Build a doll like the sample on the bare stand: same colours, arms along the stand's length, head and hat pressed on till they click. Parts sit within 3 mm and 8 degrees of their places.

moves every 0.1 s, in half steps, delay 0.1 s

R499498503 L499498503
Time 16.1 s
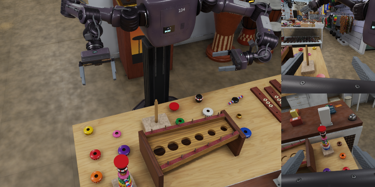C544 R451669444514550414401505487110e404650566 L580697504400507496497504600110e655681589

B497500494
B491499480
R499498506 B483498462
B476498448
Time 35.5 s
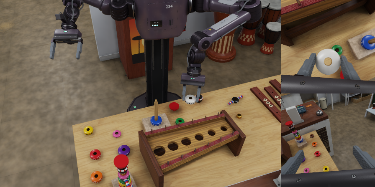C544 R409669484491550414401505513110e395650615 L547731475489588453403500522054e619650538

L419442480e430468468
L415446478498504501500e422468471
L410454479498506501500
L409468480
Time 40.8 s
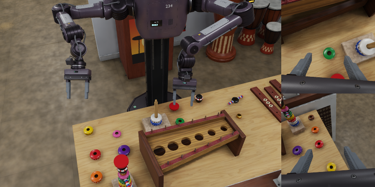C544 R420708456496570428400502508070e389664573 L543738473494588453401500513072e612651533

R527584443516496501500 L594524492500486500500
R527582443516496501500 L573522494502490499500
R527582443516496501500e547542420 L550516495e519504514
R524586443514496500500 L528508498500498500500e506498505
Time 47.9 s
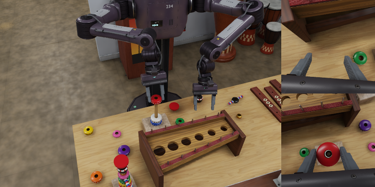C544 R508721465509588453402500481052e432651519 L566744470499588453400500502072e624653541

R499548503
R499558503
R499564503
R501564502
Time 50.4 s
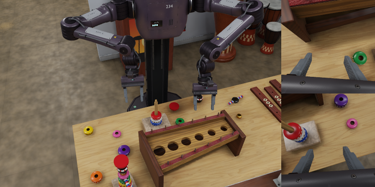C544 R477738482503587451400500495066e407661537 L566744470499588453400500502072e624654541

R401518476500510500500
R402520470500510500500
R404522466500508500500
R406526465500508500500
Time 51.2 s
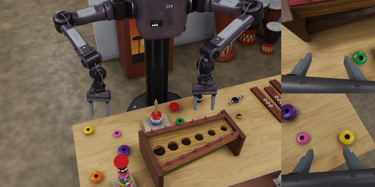C544 R434749467496588452400500509066e394665558 L566744470499588453400500502072e624654541

R445532470
R466526479498502501500
R486514490
hold
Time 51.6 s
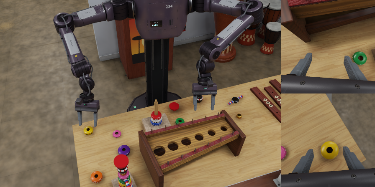C544 R421757460493588452401500514066e395666556 L566744470499588453400500502072e624654541

hold
hold
hold
hold
hold
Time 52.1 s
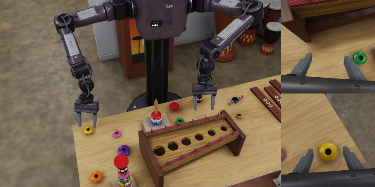C544 R420758459493587452401500514066e395667556 L566744470499588453400500502072e624654541

R503496501
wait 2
R502498503
hold
R501510502
R501530497
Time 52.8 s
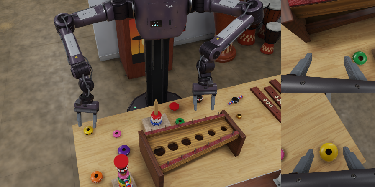C544 R421758459493587452401500514066e395667556 L566744470499588453400500502072e624654541

R499540496
R501534497
R502518499
hold
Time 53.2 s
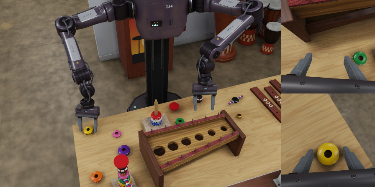C544 R420766458493588452401500514066e396669553 L566744470499588453400500502072e624654541

hold
R501498502500502500470
hold
R501498502500500500500
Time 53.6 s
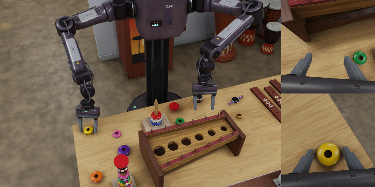C544 R420766458493587452401500514066e397669552 L566744470499588453400500502072e624654541

hold
hold
hold
hold
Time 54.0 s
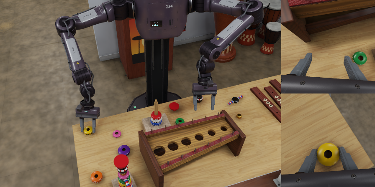C544 R420766458493588452401500514049e397669552 L566744470499588453400500502072e624654541

hold
R515472504500498500500
R532446505500496500500
R552428506500494500500
R566424508500492500500
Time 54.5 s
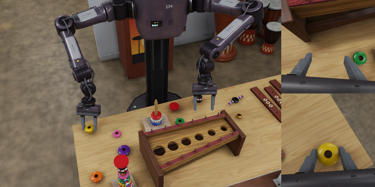C544 R424760458494587452401500513049e396668553 L566744470499588453400500502072e624654541

R575424507500490500500e508476480
R582428507500490500500e512480472
R585432507500490500500e518480466
R586436509500490500500e522482461
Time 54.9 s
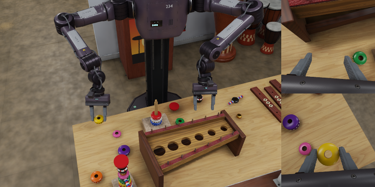C544 R439744459497587451400500506049e397664551 L566744470499588453400500502072e624653541

R586438509500490500500e527480458
R589440510500490500500
R591442508500490500500
R593446509500490500500
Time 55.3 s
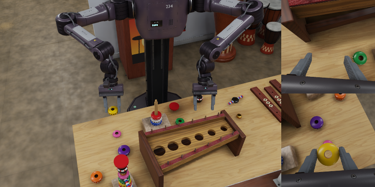C544 R458731461501587451400500498049e402659543 L566744470499588453400500502072e624653541

R593450509501490502500
R596452509500490500500
R599458510500490500500e561462451
R602464510500490500500e569444455
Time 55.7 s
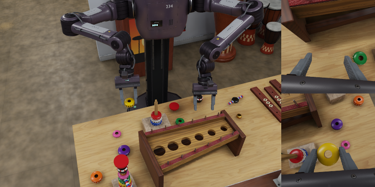C544 R479720463504587452400500491049e412654532 L566744470499588453400500502072e624653541

R599474510500490500500e575442461
R594486511500492500500
R573500508500494500500
R551510507
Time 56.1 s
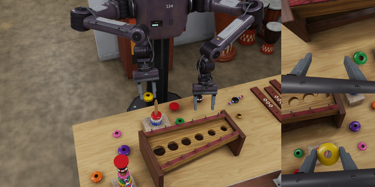C544 R501714464507588452401499484049e428643524 L566744470499588453400500502072e624653541

R525508505499498498500
hold
hold
hold
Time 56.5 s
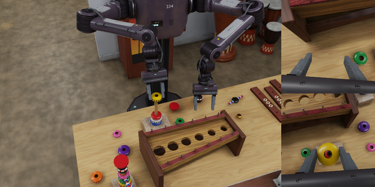C544 R508716465509587452402500482049e433644521 L566744470499588453400500502072e624653541

hold
hold
R498500501
hold
R497498502
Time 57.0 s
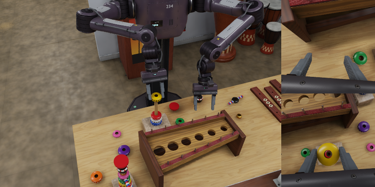C544 R508716465509587452402500482049e433644521 L566744470499588453400500502072e624653541

hold
hold
R499506503
R499514503
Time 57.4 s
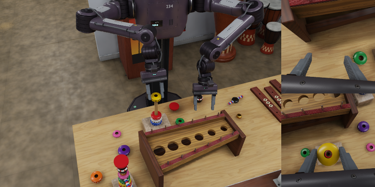C544 R507716465509587452402500482049e432644521 L566744470499588453400500502072e624653541

R498520501
R498526501
R499530503
R499536503
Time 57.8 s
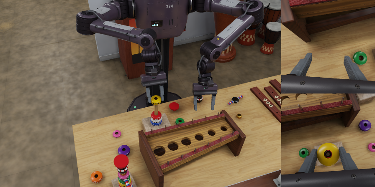C544 R507722465509587452402500482049e432646520 L566744470499588453400500502072e624653541

R499552503
R499566503
R499574503e508534490
R499570503e509530492
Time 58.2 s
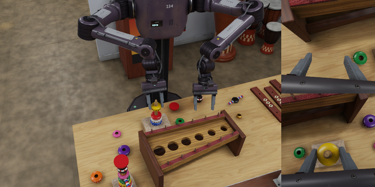C544 R507734465509587452402500482049e433652519 L566744470499588453400500502072e624653541

R499548503e508520494
R499522503500500500517e503514498
R499504503e503506498
hold
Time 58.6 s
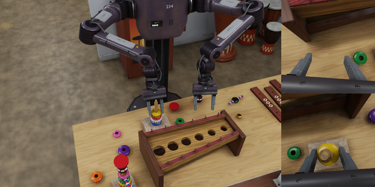C544 R507744465509587452402500482049e434656518 L566744470499588453400500502072e624653541

hold
hold
hold
hold
hold
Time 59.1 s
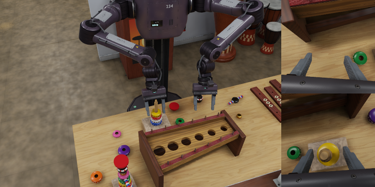C544 R507744465509587452402500482066e434656518 L566744470499588453400500502072e624653541

R493486524 L477504501500514500500
R483470550 L452510501502530499500
R469458565503502501500 L441514502502536499500
R453458569503502501494 L439516503502536499491
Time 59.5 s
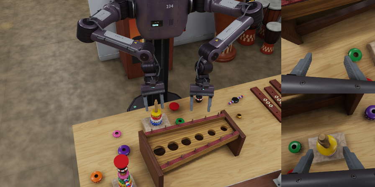C544 R505739472508588452402500482066e431655519 L559746470493589455401500517072e622654540

R429472549503502501500 L441518502503536501500
R410488520503502501500 L442520501503538501500
R407508488504502499500e431508555 L444524500502538499500
R411522466503502501500 L447526500502534499500
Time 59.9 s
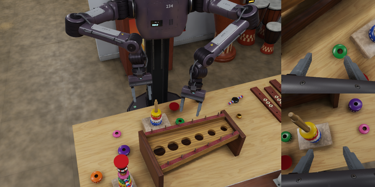C544 R488735479508589454401500483066e416653529 L546751470481590460410500544071e617656536

R418532452503502501500 L458530499503526501500
R425538447503502501500 L473532499503516501500
R432542443 L487520499500506500500
R438544441501502502500
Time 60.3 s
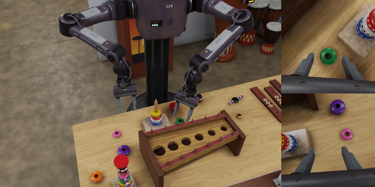C544 R471743468507590456401500485060e407657537 L538757469475591466419500558063e611660532

R443548445
R451550449500502500500
R465546463e515512480
R483536478500500500500
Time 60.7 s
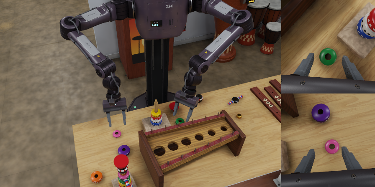C544 R458754456506590457401500486060e407661537 L538758469475590465419500558063e610660531

R494518492
hold
hold
L501498502
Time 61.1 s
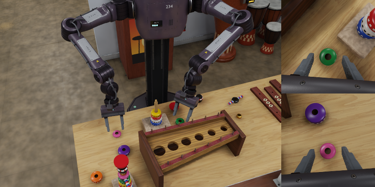C544 R457758454506590458401500486060e408662535 L538758469475590465419500558063e611660532

Le492498496
hold
L499510498
L497532495
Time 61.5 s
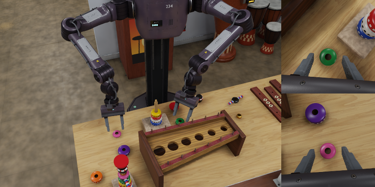C544 R457758454506590458401500486060e408662535 L538758469475590465419500558063e610659531

L495540493
L498534497
L499520498
hold
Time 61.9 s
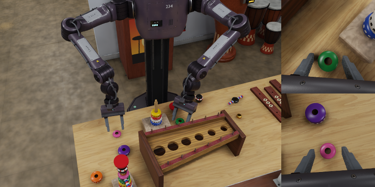C544 R457758454506590458401500486060e408662535 L537766467475590465419500558063e607664530

hold
R501498502 L502498503500500500470
hold
L501498502
hold
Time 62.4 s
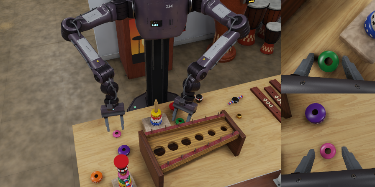C544 R457758454506590457401500486060e408662535 L537766467475590465419500558063e607665530

hold
hold
hold
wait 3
L499472503
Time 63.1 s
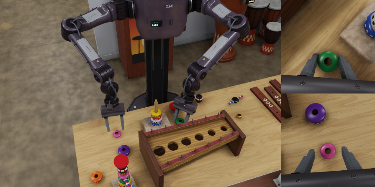C544 R457758454506590458401500486060e408662535 L537766467475590465419500558046e607665530

L497442502
L491418501500502500500
L484406501e498446504
L478400500
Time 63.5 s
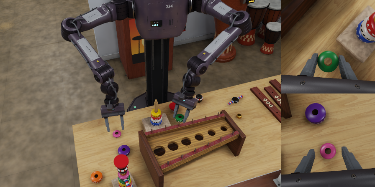C544 R457758454506590458401500486060e408662535 L535755467475590465419500559046e608659530

L471400500
L467404501500502500500
L463408499
L454412497
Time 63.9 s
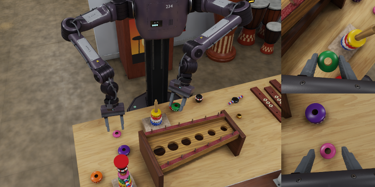C544 R457758454506590457401500486060e408662535 L529734467475590466420500560046e606648531

L444418497
L433438497
L426460498500502500500
L437486497
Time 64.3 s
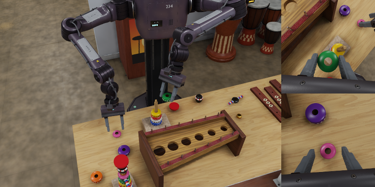C544 R457758454506590457401500486060e408662535 L517717466474590466420500560046e596640530

L456504499
L479508502
L497500502
hold
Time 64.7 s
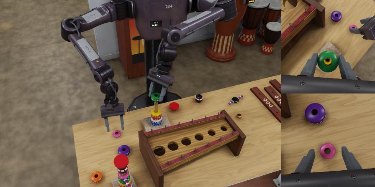C544 R457758454506590458401500486060e408662535 L506716465474591466420500560046e587640527

hold
L501506502
L500516500
L501522502
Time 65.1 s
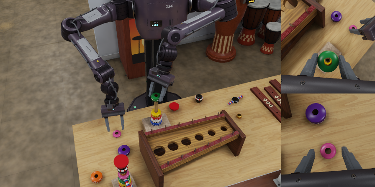C544 R457758454506590457401500486060e408662535 L506717465474590466420500560046e587641527

L504524502
L502528503e492510496
L502534503
L502542503
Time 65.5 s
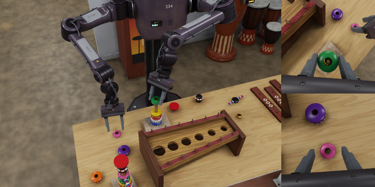C544 R457758454506590458401500486060e408662535 L506723465474590466420500560046e586643526

L502550503
L504552502
L501548502
L502534503
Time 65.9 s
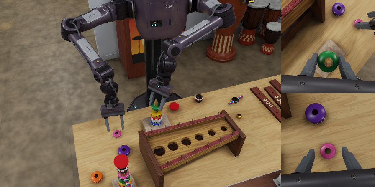C544 R457758454506590458401500486060e408662535 L506735465474590466420500560046e586650525

L502518503500500500517
L502506503
hold
hold
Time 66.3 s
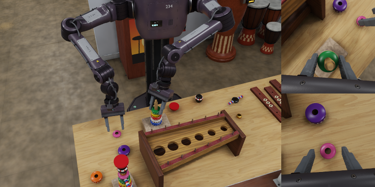C544 R457758454506590457401500486060e408662535 L506739465474591466420500560048e585651524

hold
hold
hold
hold
L519486521
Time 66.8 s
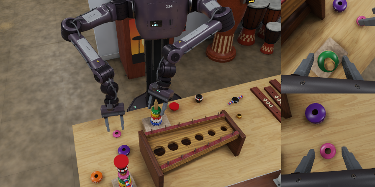C544 R457758454506590457401500486060e408662535 L506739465474591466420500560063e585651524

L538472542
L560466556
L575468563500500500492
L583474562
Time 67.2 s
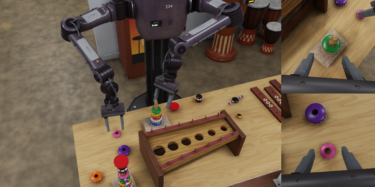C544 R457758454506590457401500486060e408662535 L515733474474590466420500560063e595648527

L587482557502500499500
L593492551e582488548
L598498547
L598504544502500499500
